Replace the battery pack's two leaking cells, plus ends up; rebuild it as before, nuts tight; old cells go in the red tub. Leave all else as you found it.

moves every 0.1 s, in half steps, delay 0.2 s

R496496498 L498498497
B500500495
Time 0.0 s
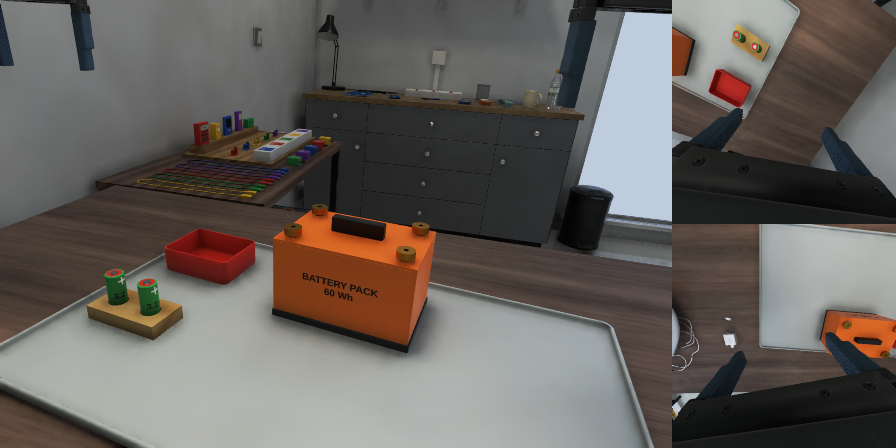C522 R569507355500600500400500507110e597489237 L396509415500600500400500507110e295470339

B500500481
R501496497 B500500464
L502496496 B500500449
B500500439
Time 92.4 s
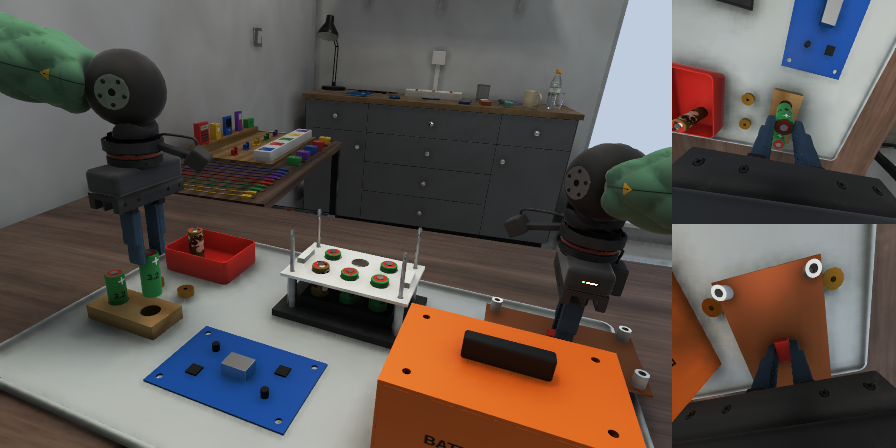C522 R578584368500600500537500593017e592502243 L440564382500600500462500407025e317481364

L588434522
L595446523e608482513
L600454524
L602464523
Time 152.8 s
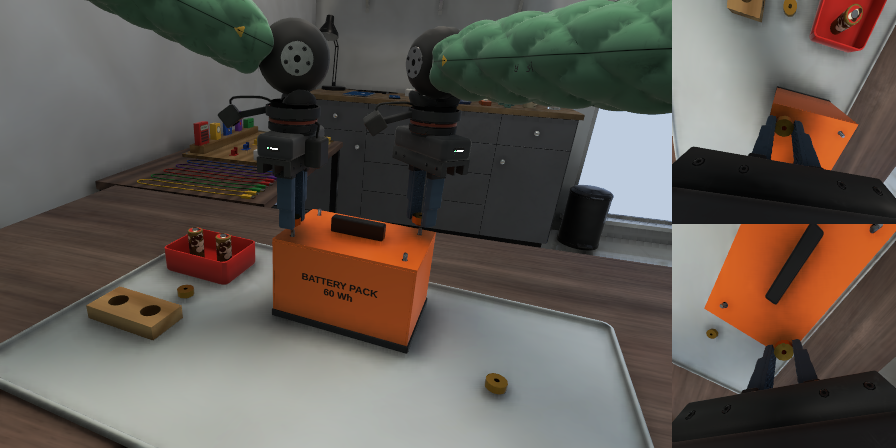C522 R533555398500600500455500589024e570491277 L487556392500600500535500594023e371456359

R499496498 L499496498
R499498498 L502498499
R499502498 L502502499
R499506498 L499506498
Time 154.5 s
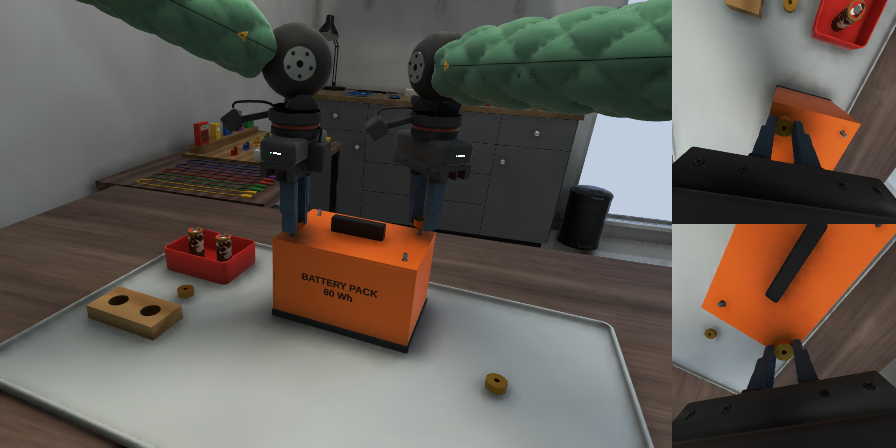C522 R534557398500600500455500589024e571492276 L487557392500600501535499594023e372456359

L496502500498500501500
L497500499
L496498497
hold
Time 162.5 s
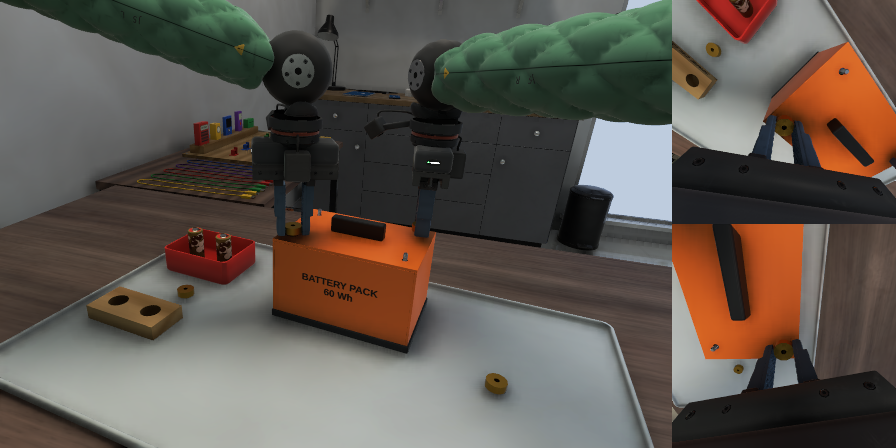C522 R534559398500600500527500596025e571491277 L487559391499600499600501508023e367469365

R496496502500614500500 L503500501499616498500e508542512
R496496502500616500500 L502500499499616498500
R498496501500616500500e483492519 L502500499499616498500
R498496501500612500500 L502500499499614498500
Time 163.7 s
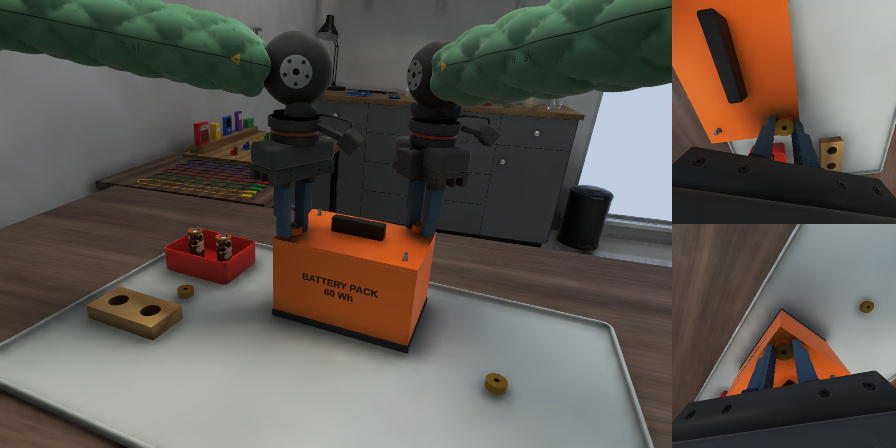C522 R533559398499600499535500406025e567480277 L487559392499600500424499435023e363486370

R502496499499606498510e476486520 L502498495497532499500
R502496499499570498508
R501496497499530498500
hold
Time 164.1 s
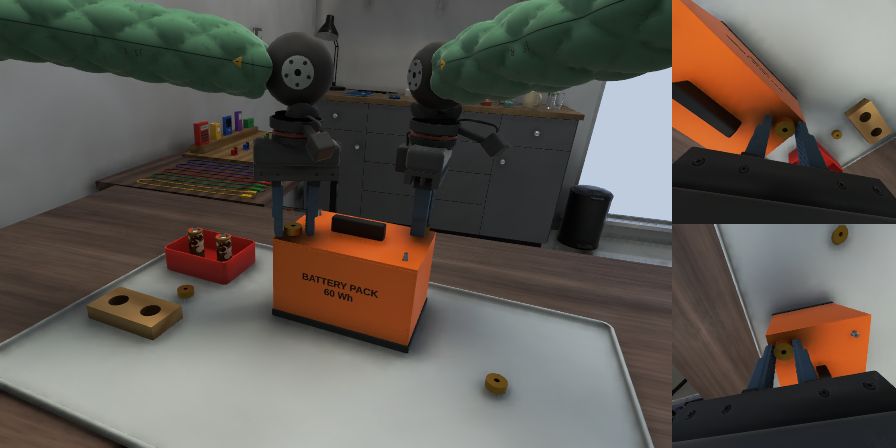C522 R533559398499600500456499410024e565475277 L487559392499600500402499482033e363489371

hold
R499496498499500498500
hold
hold
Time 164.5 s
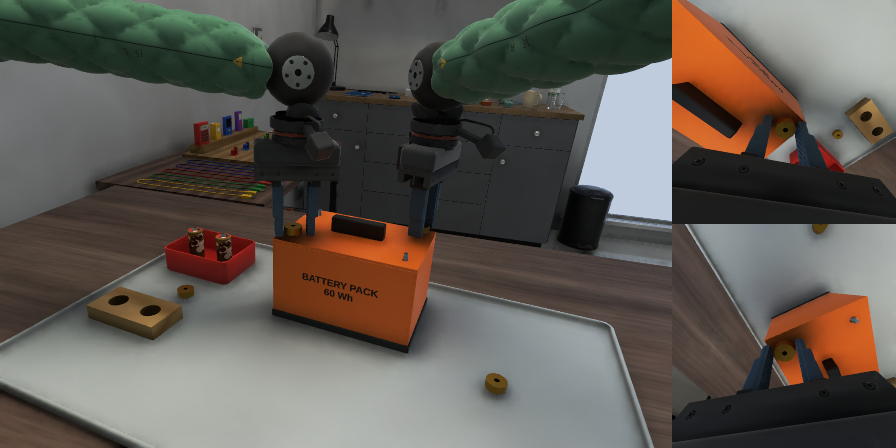C522 R534559398499600500445499417032e564473277 L487559392499600499401499483033e363489371

L497498499
hold
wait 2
R496496497500454500500 L497496499500454500500
R496496497500408500500 L497496499500408500500e517496499
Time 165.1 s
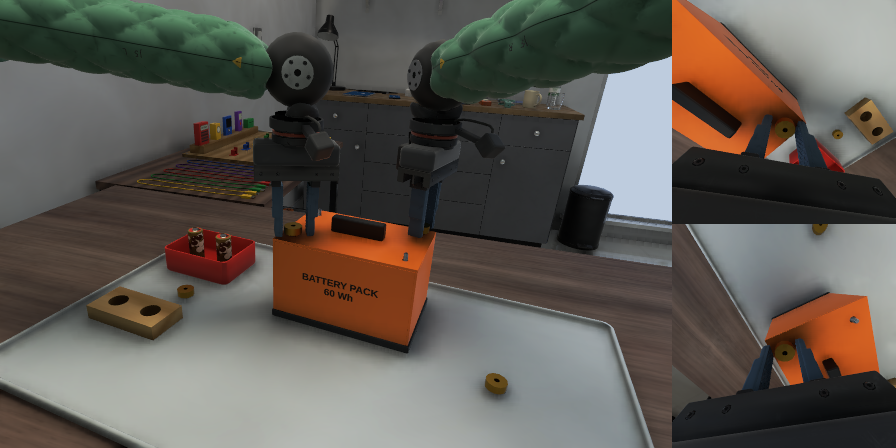C522 R534559398500600499445499417032e564473278 L487559392499600499401499483033e363489371

R497498499501388502500 L497496499502386499500
R497496499501386502500 L496498497502386499500
R499498498500384500500 L498498496500384500500e516492497
R497496499502386499500 L497496499500388500500
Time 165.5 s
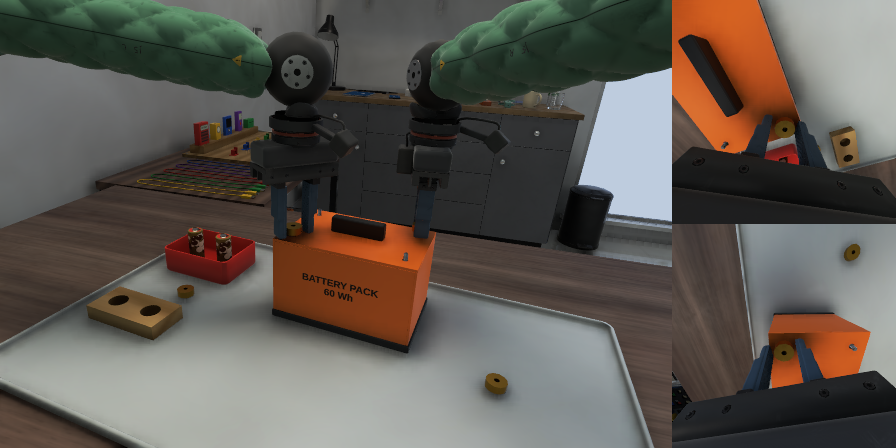C522 R534559398499600499494499400032e566477277 L487559392499600499423499436033e363486370

R497496499502386499500e498530514 L497494499501386502500
R497496499500388500500 L497496499501386502500
R497496499500388500500 L499496498500386500500
R497498499501386502500 L497500499500386500500e520488495
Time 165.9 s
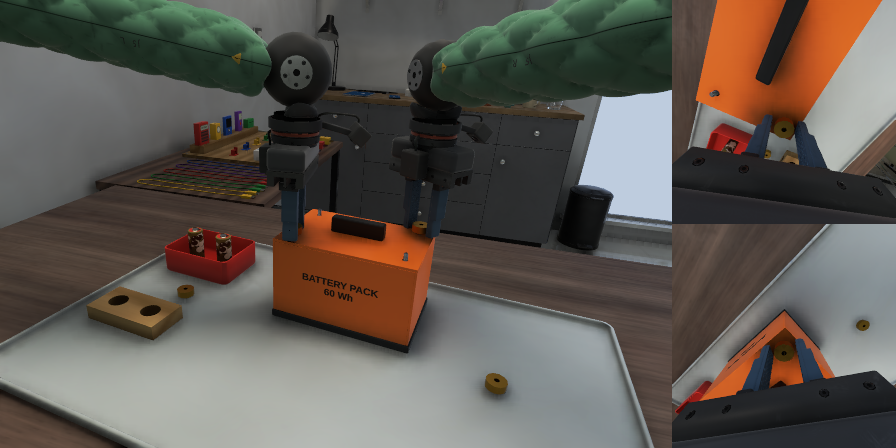C522 R534559398500600500571500429032e568482277 L487559392499600499497499400033e364482369

R496498497501384502500 L497498499502386499500
R499496498500386500500e492526517 L497494499503388501500
R499496498500386500500 L496496497500386500500
R497496499500388500500 L497496499500388500500
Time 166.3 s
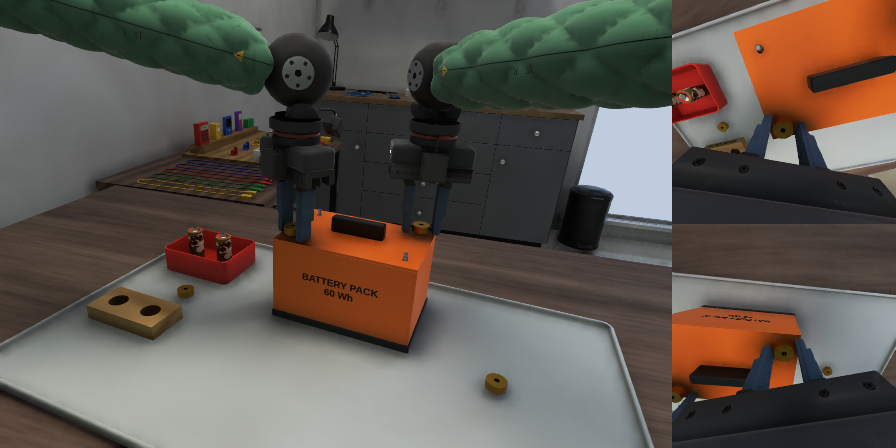C522 R534559398499600499600501504032e569486277 L487559392500600499572500430033e365476368

R496498497500386500500e493528514 L497498499501384502500e527482492
R497496499503386501500 L499496498501384502500
R499496498501384502500 L499494498500384500500
R499496498500384500500e492524517 L497498499500386500500e526482490
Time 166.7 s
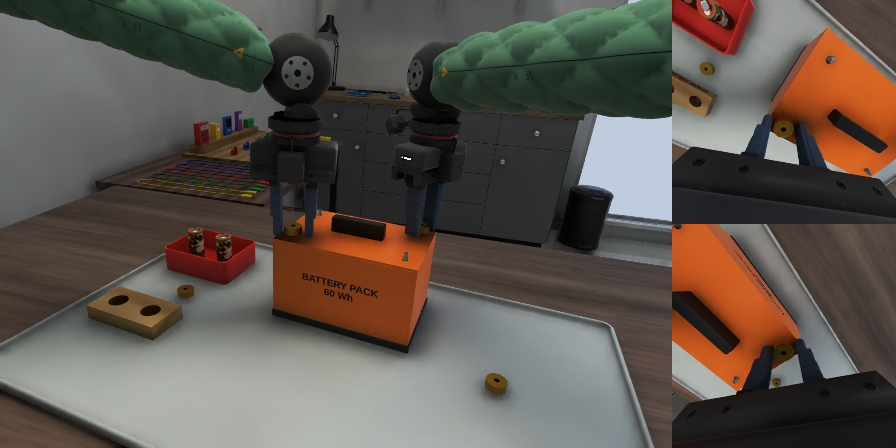C522 R534559398500600499572501569032e570489277 L487559392500600499600500495033e367470366

R496498500500384500500 L497496499501386502500
R496496500500392500481 L497496499501392502481
R496496497500430500500 L497496499502428499500
R497496499500478500500 L497498499502476499500
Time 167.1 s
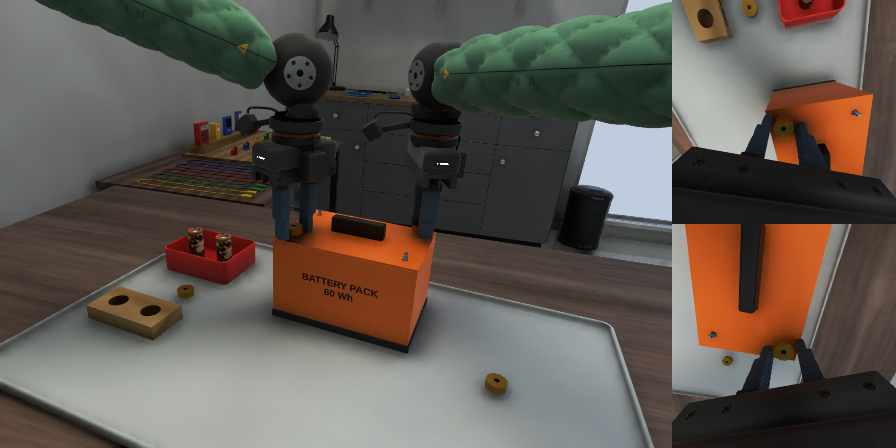C522 R534559398500600500486500599032e571492277 L487559392499600499563501578033e371462362

R497496499500538500500 L496496497500540500500
R497496499500586500500e487498515 L497498499500588500500
R497496499500612500500 L497498499499612498500
R497496499499616498500 L497498499497616499500
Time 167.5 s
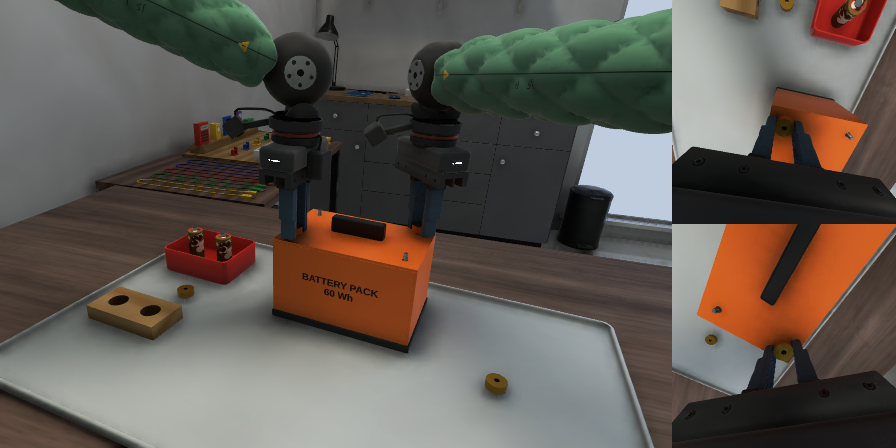C522 R534559398499600499467500594024e571494277 L487559391499600500546500589023e371460361

R497496499499616498500e485496516 L498498501498616501500e504550518
R497496499499616498500 L498498501500616500500
R497498499500614500500 L500498500499614498500
R497498499500614500500e485496516 L500498500499614498500
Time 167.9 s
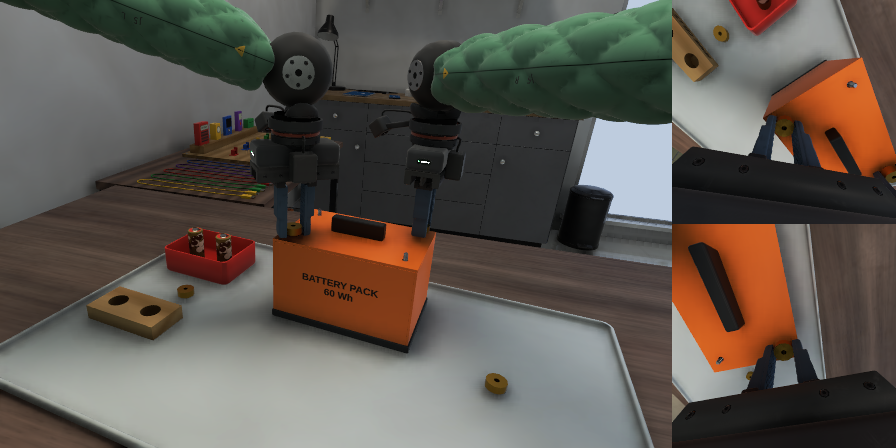C522 R534559398500600500547501588024e570490277 L487559391499600499596501527023e368468365

R498498501500614500500 L501498502499616498500e506544513
R498498501500612500500 L501498502499614498500
R498498501499614498500 L502498499499616498500
R498498501499614498500e482490518 L502498499499616498500
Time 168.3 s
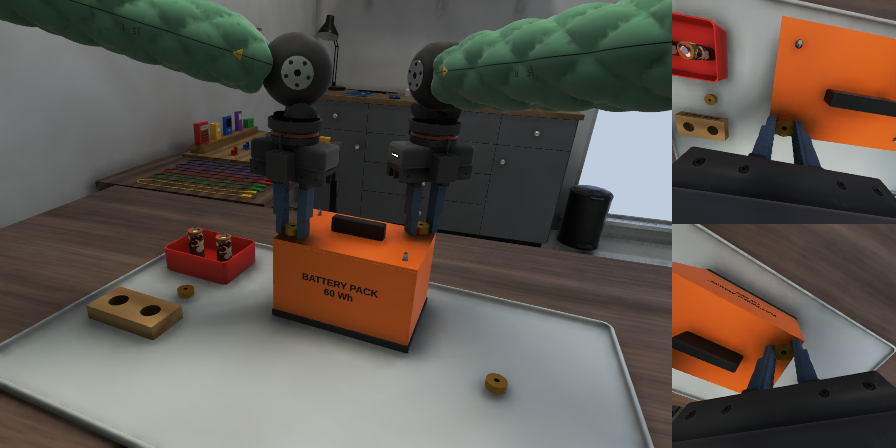C522 R534559398499600499597501525024e569487277 L487559391499600500585501447023e366475367

R498498501500612500500 L502498499496612497500
R498498501501616497500 L502498499496616497500e509538509
R500498500501614497500 L504498498499614498500
R500498500499614498500 L504498498499616498500
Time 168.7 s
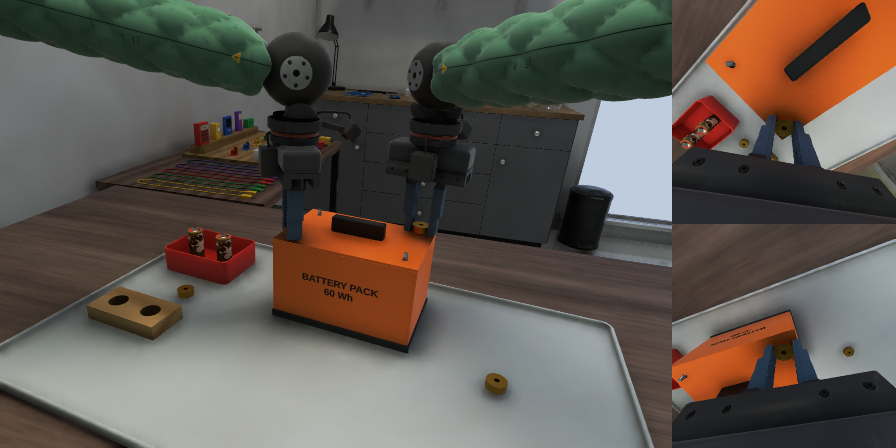C522 R534559398499600499583500445024e568483277 L487559392499600500518500402023e364481369

R500498500499612498500 L503498496497614499500
R500498500499614498500e478488519 L503498496497616499500e511536508
R500498500499614498500 L502498495497616499500
R500498500499606498510 L502498495497606499510
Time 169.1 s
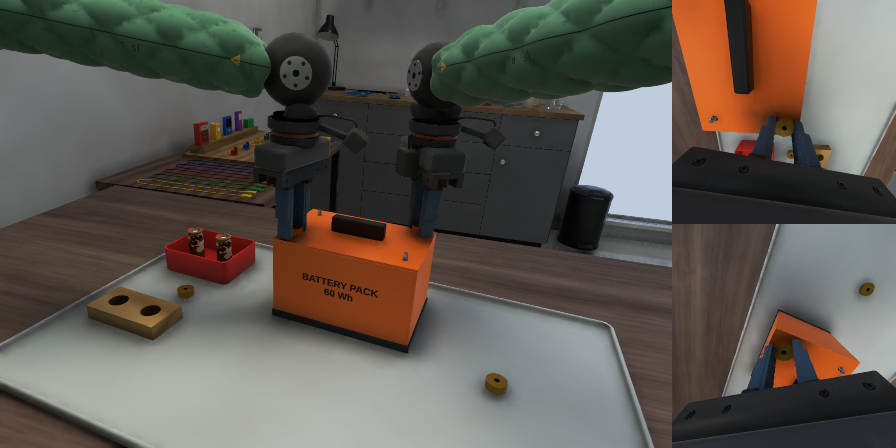C522 R534559398499600500515500401024e567479277 L487559392499600500439500420023e363486370

R499498498500570500509 L502498495497570499500e511524504
R499498498500520500500 L502498495497522499500
R499496498500460500500 L502498495497462499500
R499494498500414500500 L498496496498414501500
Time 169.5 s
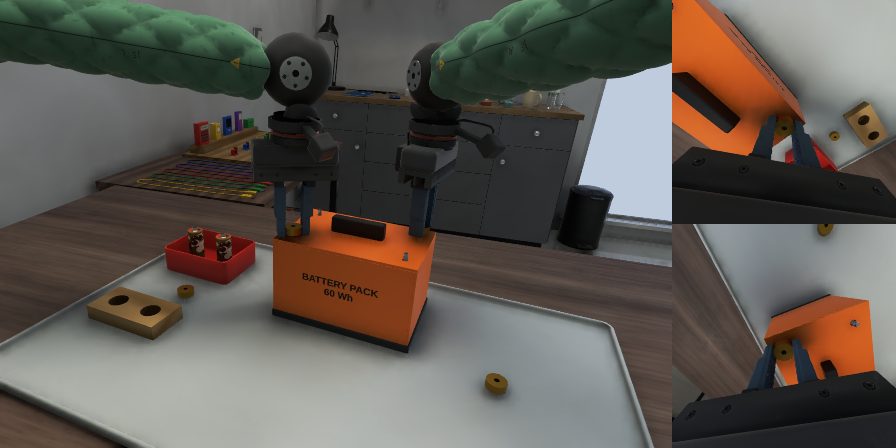C522 R534559398499600500447499415032e565475277 L487559392499600501402499479026e363489371

R499496498500390500500e499534516 L496496497500390500500e514492498
R496498497500384500500 L497496499500386500500
R496496497502386499500 L497496499500386500500
R497496499502388499500 L497496499501386502500e518490496
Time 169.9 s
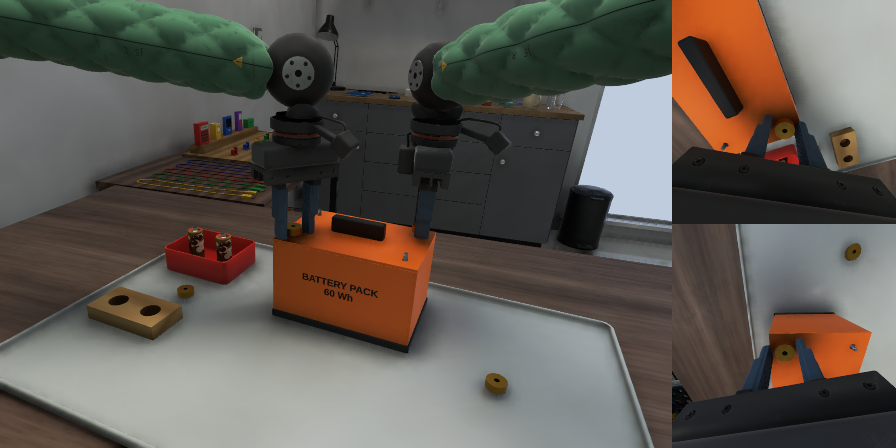C522 R534559398499600499483499401033e566478277 L488559391499600499417499444033e363487371

R499498498500386500500 L497496499503386501500
R499498498500386500500e496532515 L499496498502386499500
R497496499501384502500 L497498499500384500500
R496496500500386500500 L496496497500386500500e520486495
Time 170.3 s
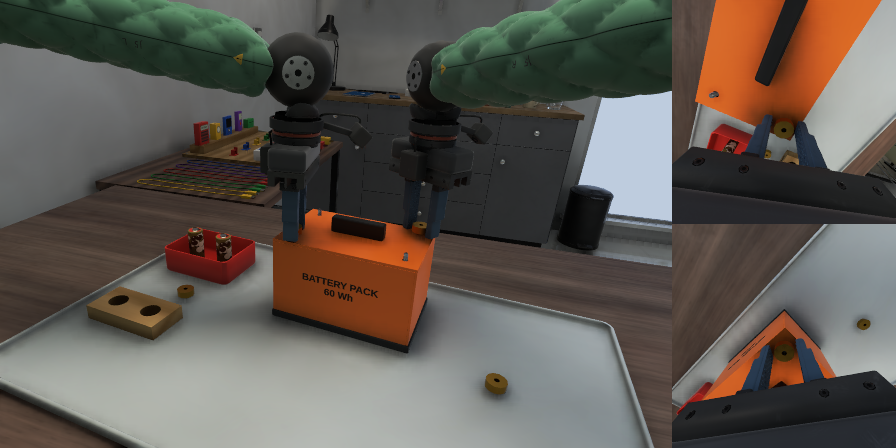C522 R534559398500600499570500428033e568483277 L487559392499600499496499400033e364482369

R497498499500388500500 L496498497501388502500
R499496498500388500500 L497496499503388501500
R498496496501386502500e495526513 L497498499500386500500e522486494
R496498497501384502500 L497496499500384500500
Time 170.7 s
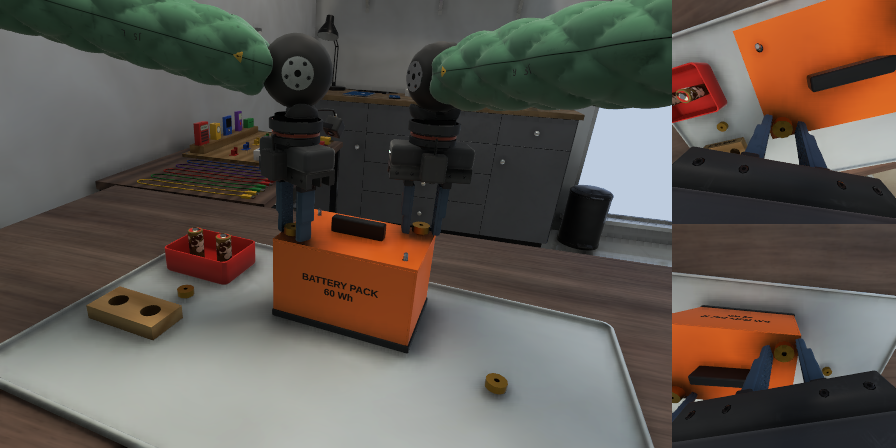C522 R534559398500600499600500504033e569486277 L487559391499600499572500430033e365477368

R497494499502386499500 L497494499500386500500
R497496499502386499500 L497496499503386501500
R497496499500388500500e492524517 L497496499501388502500e528482489
R497498499500388500500 L499498498500388500500
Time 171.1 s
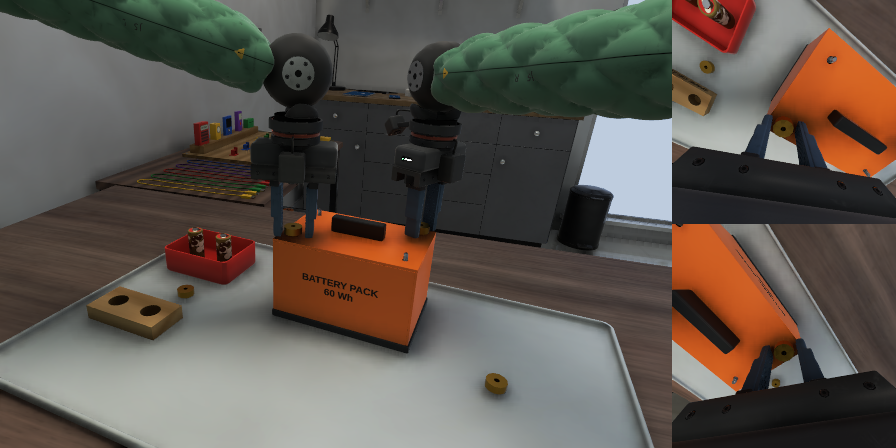C522 R534559398500600500563500577033e570490277 L487560391500600499600500507033e367470366

R497496499500388500500 L497496499500388500500
R497496499500392500480e491522518 L497496499500394500481
R497496499500428500500 L497496499501428502500
R496498497500472500500 L496498497500470500500
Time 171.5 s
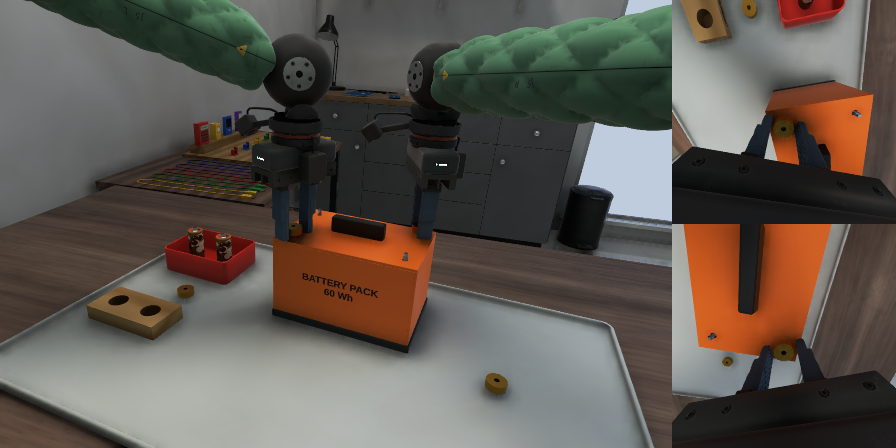C522 R534559398500600500487500599033e571493277 L487560391500600499563501578033e370463363

R496498497
L497496499
R496498497500500500500
hold
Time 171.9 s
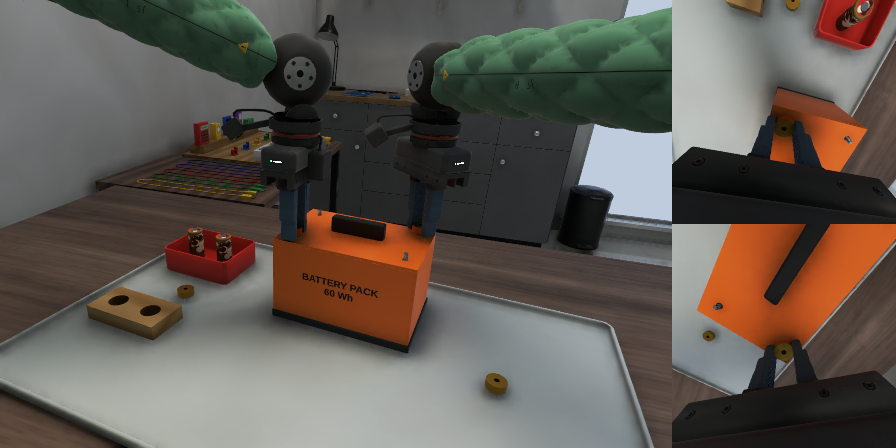C522 R534559398500600500455500589023e571493277 L487560391500600499534501594024e371460361

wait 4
L496496500
hold
hold
R496498497500548500500 L496496500500546500500
R496498497500594500500 L496496500500592500500
R496498497500612500500e485498516 L496496500500612500500e500548520
